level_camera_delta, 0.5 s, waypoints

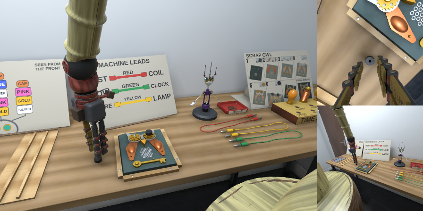R -201 408 498, 1 100 0, 82 0 -57, 33. Base. Camera 463, 0 45 89, 100 -1 0

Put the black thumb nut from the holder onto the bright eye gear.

R500535501 B500500500
